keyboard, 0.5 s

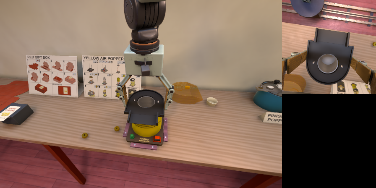R 7 373 397, 0 100 0, -99 0 14, 158. Base. Camera 545, -2 62 78, 100 3 0

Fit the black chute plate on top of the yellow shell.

> f3 z15
